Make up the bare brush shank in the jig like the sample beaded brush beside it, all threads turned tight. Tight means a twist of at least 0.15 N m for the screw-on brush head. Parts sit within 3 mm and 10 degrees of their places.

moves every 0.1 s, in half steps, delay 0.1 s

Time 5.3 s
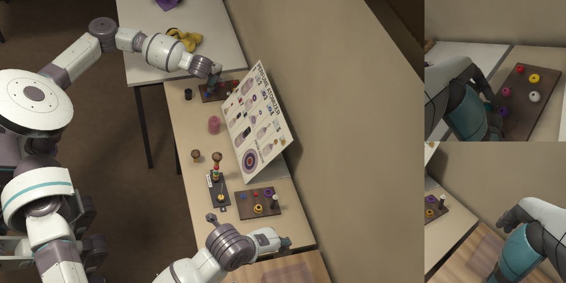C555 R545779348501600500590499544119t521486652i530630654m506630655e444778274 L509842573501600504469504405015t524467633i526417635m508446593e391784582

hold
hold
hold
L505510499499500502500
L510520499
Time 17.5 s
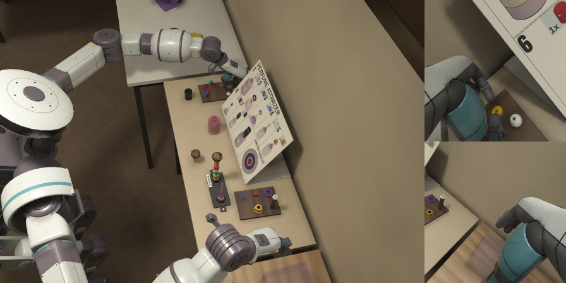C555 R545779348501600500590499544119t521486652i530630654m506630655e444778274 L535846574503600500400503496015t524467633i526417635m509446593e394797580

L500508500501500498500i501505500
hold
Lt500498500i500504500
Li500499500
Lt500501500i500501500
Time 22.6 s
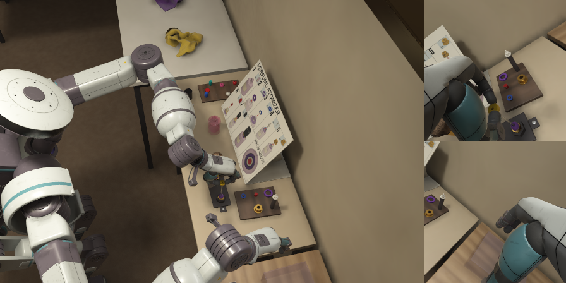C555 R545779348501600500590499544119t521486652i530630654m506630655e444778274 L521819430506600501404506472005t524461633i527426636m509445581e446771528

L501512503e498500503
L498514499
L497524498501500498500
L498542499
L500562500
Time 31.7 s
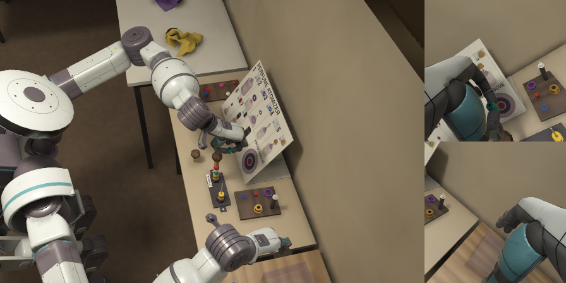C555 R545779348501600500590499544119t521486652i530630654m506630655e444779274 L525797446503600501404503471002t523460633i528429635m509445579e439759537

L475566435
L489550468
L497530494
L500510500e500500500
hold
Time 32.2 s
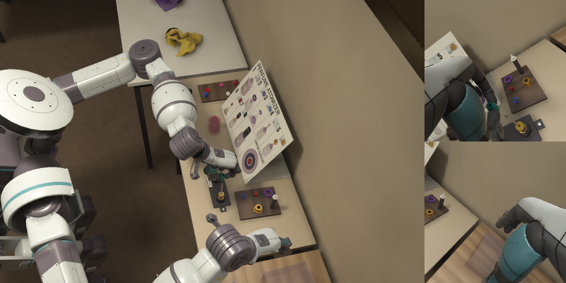C555 R546779348501600500590499544119t521486652i530630654m506630655e444778274 L521811431503600501404504471002t523460633i528429635m509445579e446766528

hold
L498510496501502498500t504491497m500499500
L497522494504502498500
L496530491505500496500
L496528491505500496500
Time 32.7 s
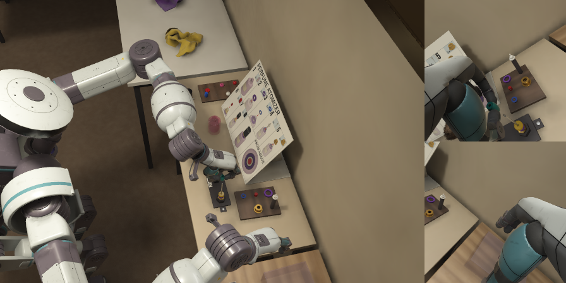C555 R545779348501600500590499544119t521486652i530630654m506630655e444778274 L521813430504600502404505472003t525460633i528429635m509444579e446766528

L498522496
L502516504
L505514507
L506514506
L502514501e500500500
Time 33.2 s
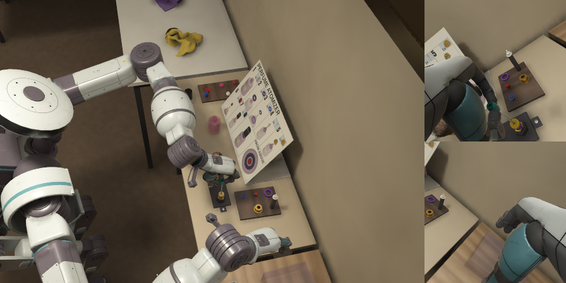C555 R545779348501600500590499544119t521486652i530630654m506630655e444778274 L521818430506600504404507472003t525460633i528429635m509444579e446768527

L498514499
L498522496
L498534499
L500554500
L500566500t502493497i501506497e504532498
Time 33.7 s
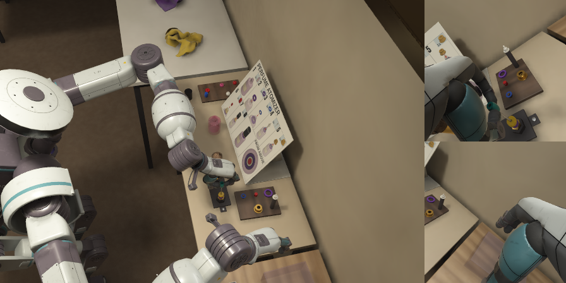C555 R545779348501600500590499544119t521486652i530630654m506630655e444778274 L521824430506600504404507472003t525460633i528429635m509444579e447771527

L498564499t501498499i500502499
L500544500t500501500i500499500
L498526499
L500508500t500501500
Li500500499
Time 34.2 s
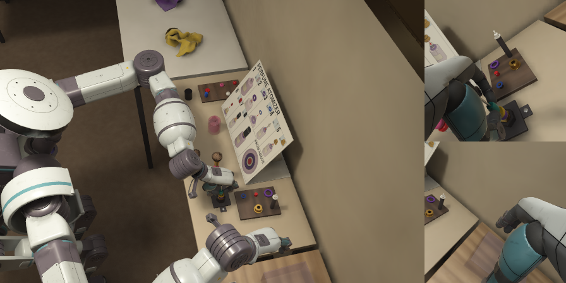C555 R546779348501600500590499544119t521486652i530630654m506630655e444778274 L521837430506600504404507472005t525461633i528427635m509444579e447778527

Lt501503500i500497500
Lt500507500i499491500m500501504
Lt500508501i498489500m500500507
Lt499504500i498493500m500500507
Lt499500500m500500507
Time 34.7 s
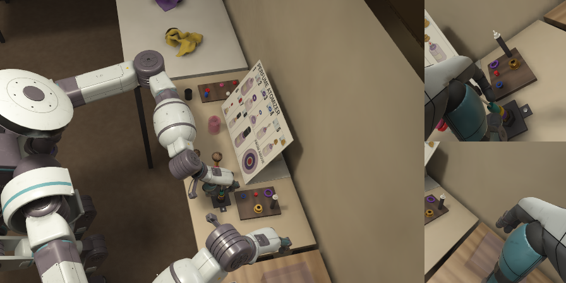C555 R546779348501600500590499544119t521486652i530630654m506630655e444778274 L521837430506600504404507472015t525468633i527419635m509445583e447778527

L500492500m500501506
L500474500t500499500m500501506
L500446500e498466499
L500410500e497446498
L489388503e492436502
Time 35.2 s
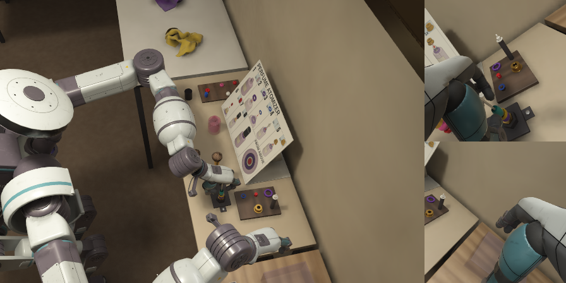C555 R546779348501600500590499544119t521486652i530630654m506630655e444778274 L521833430506600504404507472016t524468633i526416635m509446592e447775527

L462382510e483438518
L432394521e472440532
L411412541499502502500e459452555
L414430568e446464577
L435460601500502504500e431490596
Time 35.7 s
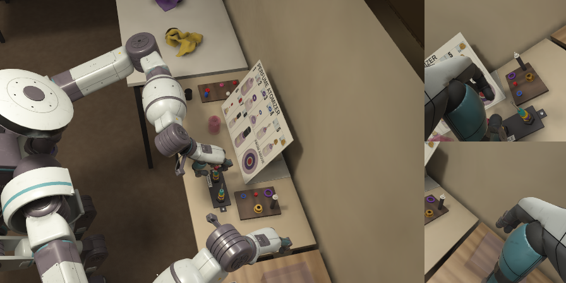C555 R546778348501600501590499544119t521486652i530630654m506630655e444778273 L509804434507600504404508473016t524468633i526416635m509446593e441759534

L466474626e420502606
L489490639500502504500e413514607
L499496642e410520600
L504500641499502502500e406526594
L507502640499502502500e408530583
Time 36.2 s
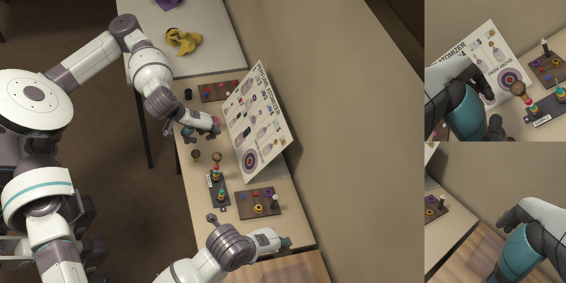C555 R546779348501600500590499544119t521486652i530630654m506630655e444778274 L500797465506600503403506475016t524468633i526416635m509446593e421760559

L507502640e405524577
L507502640499502502500e405522568
L507500640e408522560
L507500640500502500500e413524551
L507500640e417522544
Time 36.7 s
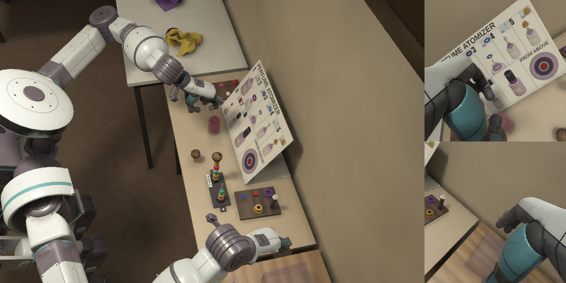C555 R545779348501600500590499544119t521486652i530630654m506630655e444778274 L502798501505600502403505477016t524468633i526416635m509446593e397767578

L509502639500502500500e426524536
L512510639e435524529
L520524634499502502500e451524520
L531542626e467524513
L543560613500502500500
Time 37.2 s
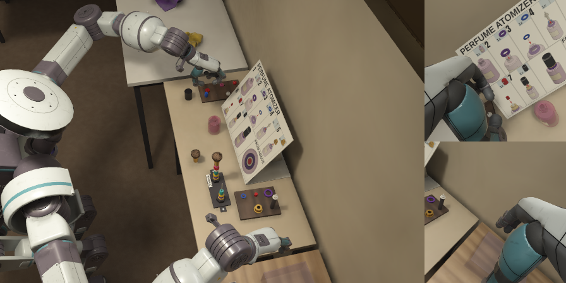C555 R545778348501600500590499544119t521486652i530630654m506630655e444778274 L504800537504600501402504478016t524468633i526416635m509446593e379773587

L555582597
L562596580500502500500
L569604565e531542490
L566606554e535540488
L555604541501502498500e533540487
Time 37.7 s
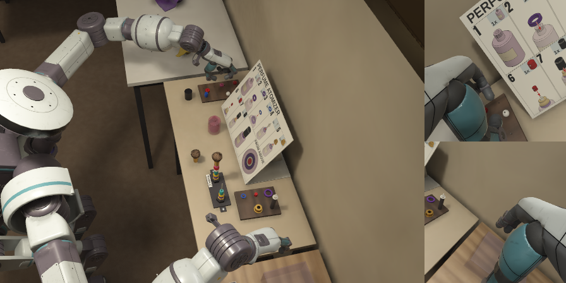C555 R545779348501600500590499544119t521486652i530630654m506630655e444778274 L516817559502600501402502480016t524468633i526416635m509446593e381782586

L539592529
L523574513
L508552502
L502524497
hold
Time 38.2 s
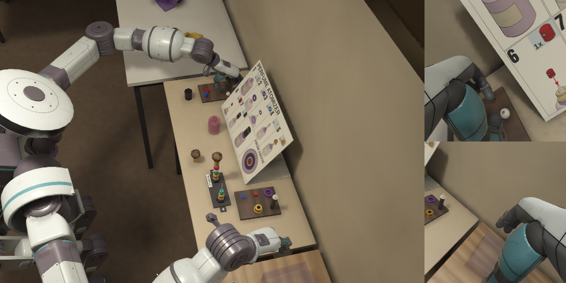C555 R546779348501600500590499544119t521486652i530630654m506630655e444778274 L527841568502600500402502481016t524468633i526416635m509446593e387791584

hold
L501500498
hold
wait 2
L501500498
hold
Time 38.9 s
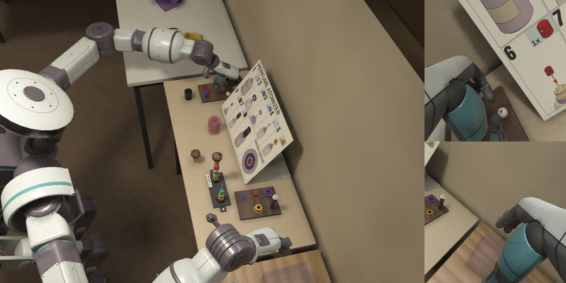C555 R546779348501600500590499544119t521486652i530630654m506630655e444778274 L527842568503600501402503481016t524468633i526416635m509446593e386792584

hold
hold
L499514497
L500528493499498497500t500499500i500501500
L500538493t500495500i501505500
L501534498e498512499
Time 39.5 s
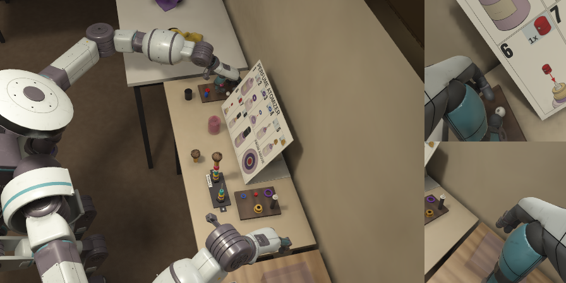C555 R545779348501600500590499544119t521486652i530630654m506630655e444778274 L527845567504600501402504481016t524468633i526416635m509446593e386793584

L501522503i501505500e503500499
Li500504500e500498500
L498500499t500499500i500504500
Lt500498500i500504500
Lt500497500i501504500
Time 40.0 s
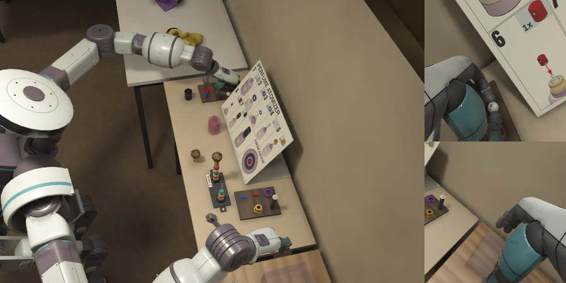C555 R545779348501600500590499544119t521486652i530630654m506630655e444778274 L527850567504600501402504480007t524462633i526424635m509446593e386795584

Lt500500499i500501500
Lt500497498i500503498m500500498
Lt501494497i501506497m500501496
Lt500493497
Lt500492498i501507497m500500496
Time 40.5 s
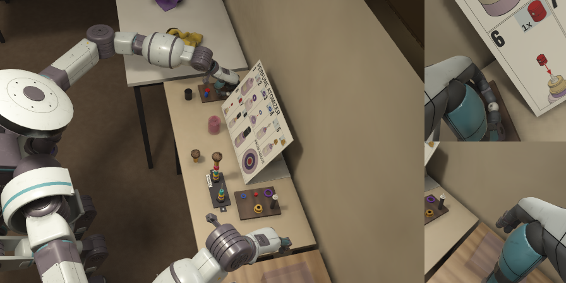C555 R546779348501600500590499544119t521486652i530630654m506630655e444778274 L527850567504600501402504480005t524461632i527426635m509446591e386795584

Li501507497m500500496
L499498502m500500496
Li501508497m500500496
Lt501493497m500500496
hold
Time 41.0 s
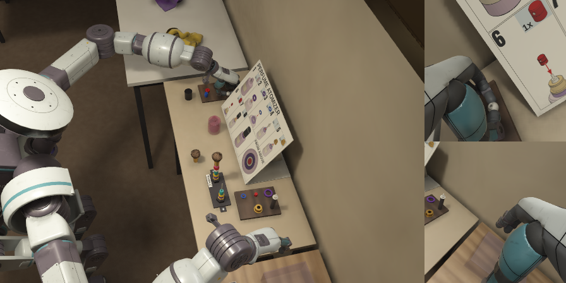C555 R546779348501600500590499544119t521486652i530630654m506630655e444778274 L527849567504600501402504480003t524460633i527427635m509446585e386795584

Lm500500497
L500490500
L500472500m500499498
L492444493
L479420484m500498498
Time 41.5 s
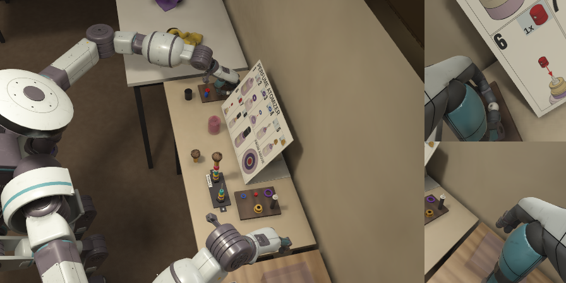C555 R546779348501600500590499544119t521486652i530630654m506630655e444778274 L527847567504600501402504480003t524460633i527427635m509446580e386794584

L464402470e477458512
L451392460499498502500e471448513
L443386451e472448512
L439388446e471452511
L440394435499498502500e477456508
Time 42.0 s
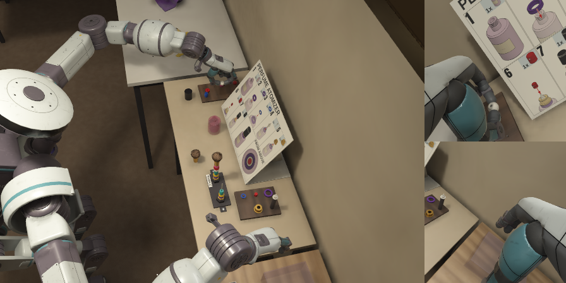C555 R545779348501600500590499544119t521486652i530630654m506630655e444778274 L519826560504600500402504479004t524460633i527427635m509444578e380783587

L446402422e493454500
L455418402501498503500e507456495
L464436382e525460489
L474462369e542470483
L484480364499498502500e558476476
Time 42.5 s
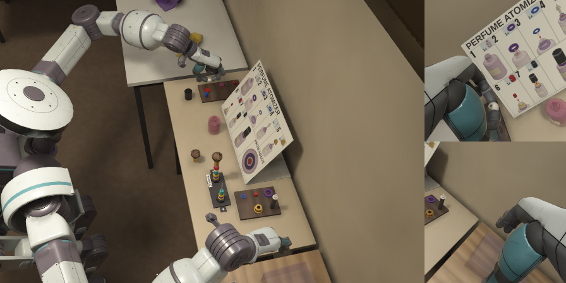C555 R545779348501600500590499544119t521486652i530630654m506630655e444778274 L504800537505600501403505478004t524460633i527427635m509444578e378773587

L491494361e572480468
L493500360499498502500e580482461
L495500361e583480456
L493500360499498502500e588476447
L492500362e591476439
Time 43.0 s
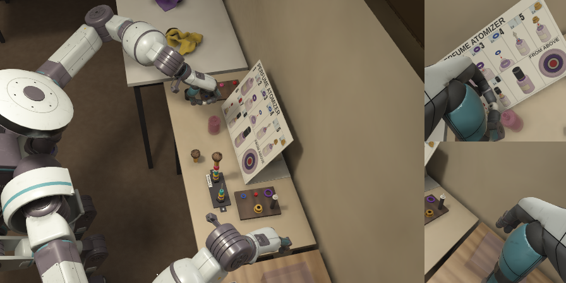C555 R546779348501600500590499544119t521486652i530630654m506630655e444778274 L501797502504600501403504476004t524460633i527427635m509444578e396767579

L492500362e590472432
L494498363500498500500
L493500360
L498502360e592478410
L506504362e588478400
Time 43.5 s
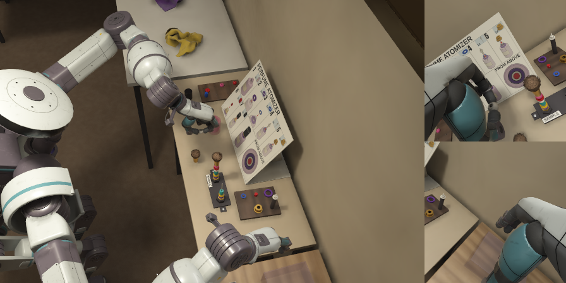C555 R545779348501600500590499544119t521486652i530630654m506630655e444778274 L499797466504600501403504474004t524460633i527427635m509444578e419761561

L524512371500498500500e584484394
L549524383e579496395
L574538411500498500500
L594548446
L584554475
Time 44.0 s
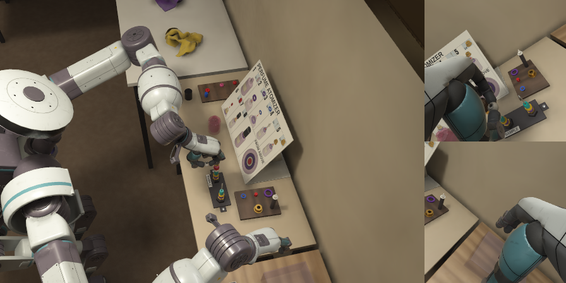C555 R545779348501600500590499544119t521486652i530630654m506630655e444778274 L508801435503600501404503473004t524460633i527427635m509444578e440758535

L552552493
L522536501e506516494
L505518503499498497500
hold
L500502500499500497500
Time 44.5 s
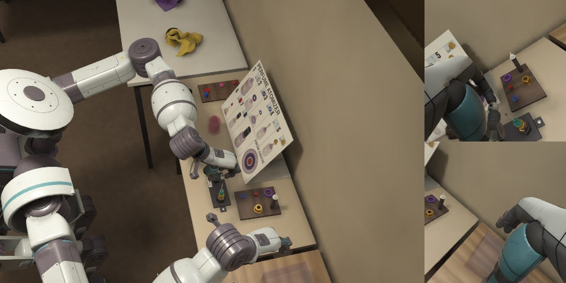C555 R546778348501600500590499544119t521486652i530630654m506630655e444778274 L521812431503600501404503472004t524460633i527427635m509444578e445764528

hold
hold
L499510497
L497520494501500498500
L497528489
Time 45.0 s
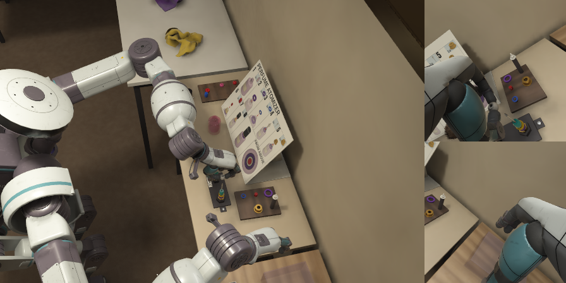C555 R546779348501600500590499544119t521486652i530630654m506630655e444778274 L521812431504600501404504472004t524460633i527427635m509444578e445765529

L499526490502500497500
L502522497
L503518502
L505514507
L505512507
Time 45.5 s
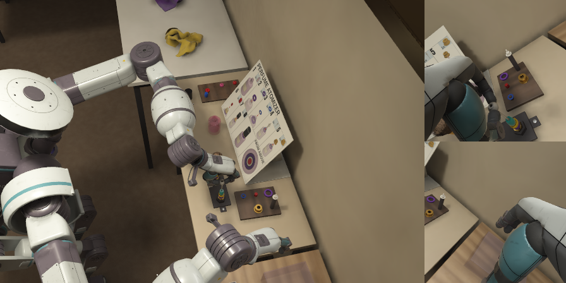C555 R546779348501600500590499544119t521486652i530630654m506630655e444778274 L521818430506600502404506472004t524460633i527427635m509444578e446768528

L502512504t502493498
L498514499
L498526496e502506497
L498540496t501494498i501506497
L498548499t500498499i500502499
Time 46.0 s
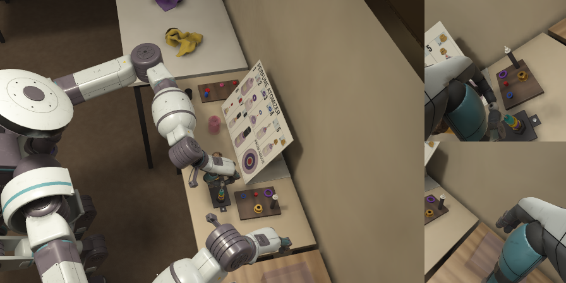C555 R546779348501600500590499544119t521486652i530630654m506630655e444778274 L521823430506600502404506472004t525460633i527427635m509444578e446770528

L500548500t499500500i500499500
L500530500t500501500
Li500499500
Lt500501500
Lt500503499i500497499
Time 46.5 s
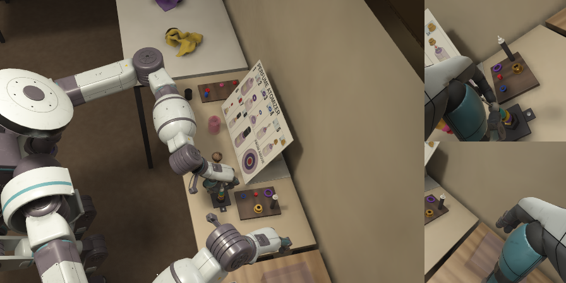C555 R546779348501600500590499544119t521486652i530630654m506630655e444778274 L521832430506600502404506472007t525462633i527425635m509444578e446775528

Lt500507499i499492499m500501504
Lt500507500i499491500m500502509
Lt499503501i499495501m500502509
Lm500500509
L500492500
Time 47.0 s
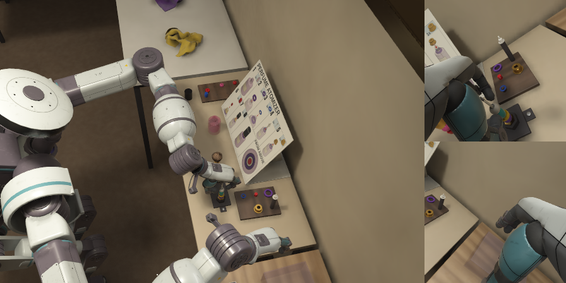C555 R546779348501600500590499544119t521486652i530630654m506630655e444778273 L521831430506600502404506472017t525468633i526416635m509446586e446775528

L502474501t500499500m499500504
L503444502e497464501
L506412506e495448501
L518398522500502500500e488442509
L542404552500504500500
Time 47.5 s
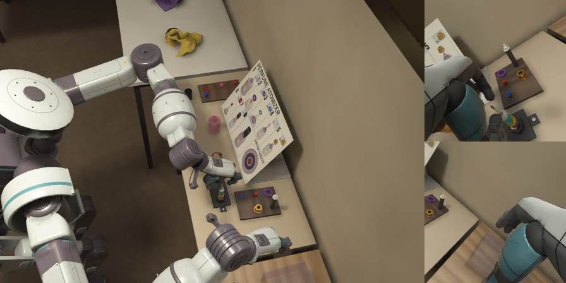C555 R546779348501600500590499544119t521486652i530630654m506630655e444778274 L522821431506600502404506472015t524467633i525416636m508446592e446769528

L561424582499508502500
L570438598499508502500e472486544
L563452610499508502500e467486550
L547460619500510500500e457492563
L525470628499510497500e447504576
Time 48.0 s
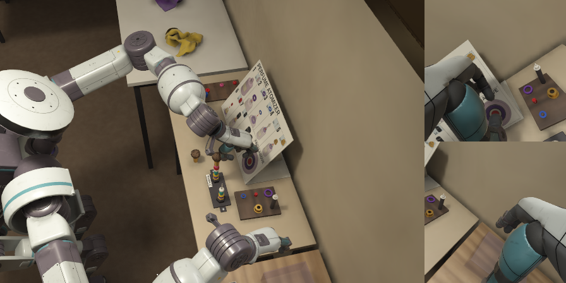C555 R546779348501600500590499544119t521486652i530630654m506630655e444779274 L535802451504600501403505478015t524467633i525417636m508446592e439762537

L502488633498508499500e441518582
L489500635500508500500e432520585
L478514633500510500500e424526588
L471524631500510500500e422530582
L464530630499508502500e418530577
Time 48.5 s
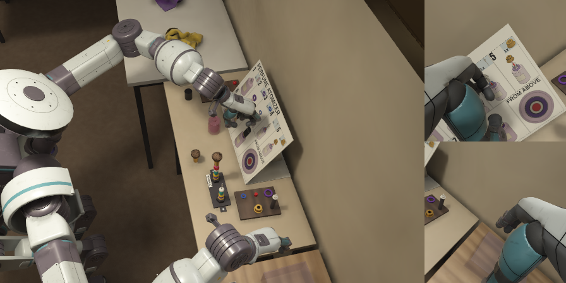C555 R546779348501600500590499544119t521486652i530630654m506630655e444778274 L536799484505600501401505486015t524467633i525417636m508446592e423765558

L460538625499508502500e417536572
L458546621499508502500e413534567
L455552617499508502500
L454550616500506500500
L453552618500506500500e408536551
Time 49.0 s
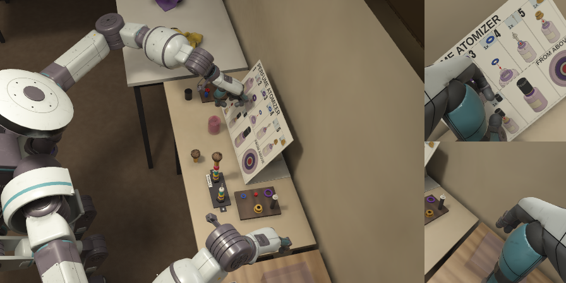C555 R546778348501600500590499544119t521486652i530630654m506630655e444778274 L526809516505600500400505494015t524467633i525417636m508446592e401774576

L455550617499508502500e409528545
L455550617499508502500e413528538
L454554616499508502500e416530533
L454552616500508500500e419526527
L453552618499508502500e425524521
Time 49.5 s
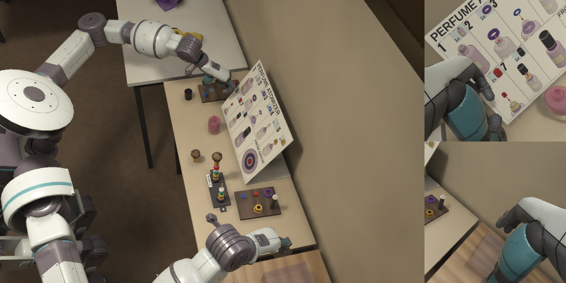C555 R546779348501600500590499544119t521486652i530630654m506630655e444778274 L514822546504600500400504500015t524467633i525417636m508446592e379782587

L458554609499508502500e435524516
L463564592500508500500e445526512
L475566564
L487556534
L496542511
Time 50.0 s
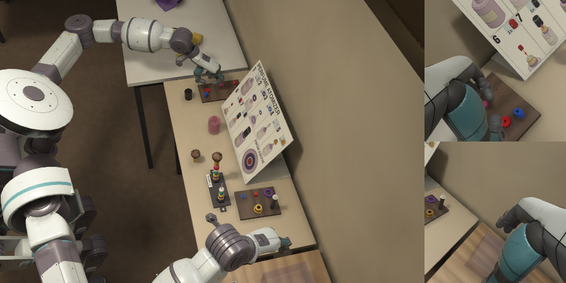C555 R545779348501600500590499544119t521486652i530630654m506630655e444778274 L503838572504600500400504507015t524467633i525417636m508446592e363789591

L499520502
hold
L500498500
hold
L502506497
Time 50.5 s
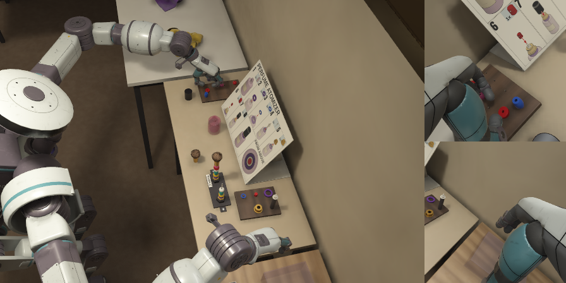C555 R545779348501600500590499544119t521486652i530630654m506630655e444778274 L503843573504600500400504507015t524467633i525417636m508446592e362791591

L502518489501500503500
L501530487t500497500i501504500
L500536493t500496500i501505500
L500530500t500496500i501505500
L500516500i500505500
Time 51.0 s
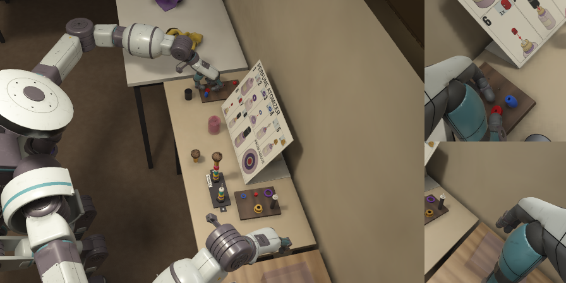C555 R546779348501600500590499544119t521486652i530630654m506630655e444778274 L503848571503600500400503507012t524465634i526420636m508446592e363793591

L500504500t500498500i500505500
Lt500498500i500505500
Lt500502500i500501500
Lt500500499i500501499m500500499
Lt500498498i500502498m501500496
Li500502499
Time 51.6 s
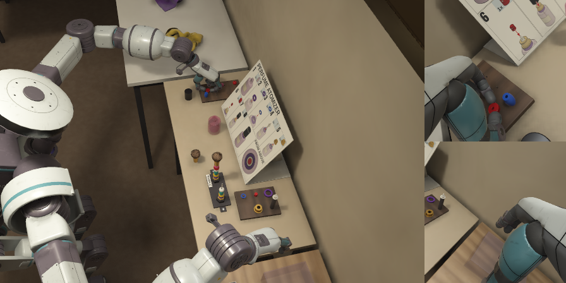C555 R545779348501600500590499544119t521486652i530630654m506630655e444778274 L503850571503600500400503507007t524463633i527425635m508446592e363794591

Lt500497499i500503499m500500496
L500492500i500503500m500500496
L500472500m500500496e499484502
L505448484m500500496e506474501
L512430456500498500500e517472498
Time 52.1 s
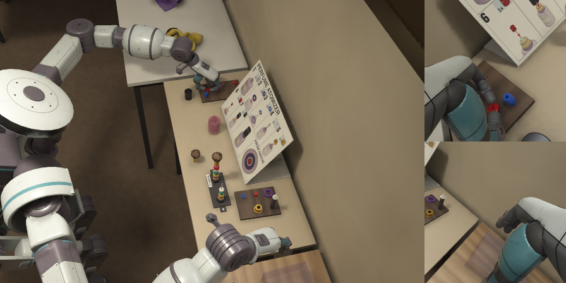C555 R546779348501600500590499544119t521486652i530630654m506630655e444778274 L503848571503600500400503507006t524462632i527426635m509446585e363793591

L520422421500496500500t501496500i501504499m500499497e534472494
L526424395500492500500e547470490
L530428381500490500500e562468485
L532428377500490500500e569468480
L532426377500492500500e574464476
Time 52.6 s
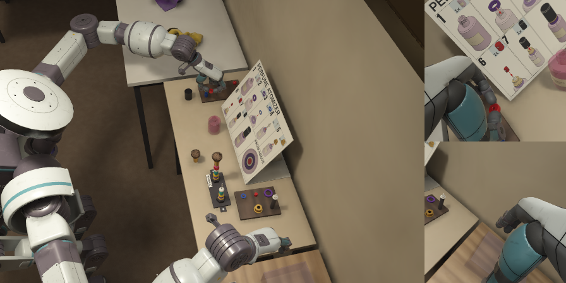C555 R545779348501600500590499544119t521486652i530630654m506630655e444778274 L508830551503600500400503502005t525461633i527426636m509445581e372785589

L530428376502492501500e583462469
L529428378502492501500e586462464
L532426377500492500500e587454458
L532428377500492500500e588454452
L530428376500492500500e590452444
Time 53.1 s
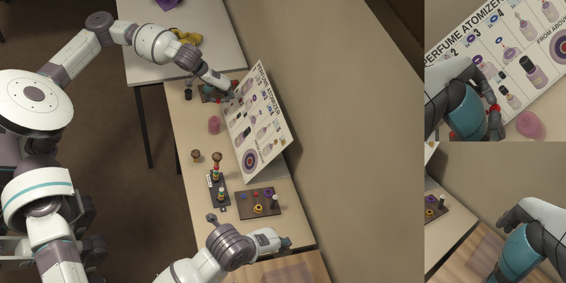C555 R546779348501600500590499544119t521486652i530630654m506630655e444778274 L516811520503600500400503494005t525461633i527426636m509445581e393776581

L529434374500490500500e590448436
L528442371500490500500e589450429
L527452365501492498500e590452420
L523468361501492498500e589462415
L519484359500490500500e584468410
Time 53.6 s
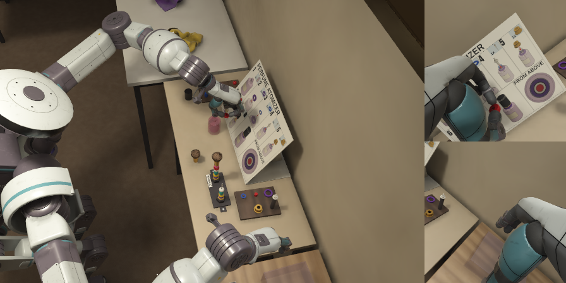C555 R545779348501600500590499544119t521486652i530630654m506630655e444778274 L523796490503600500401503487005t525461633i527426636m509445581e416763564

L513500357500490500500e582478406
L505516360501490498500i501505498m500500499e575486407
L491538363501490498500e567498412
L480554371500492500500e557504417
L472566385500492500500
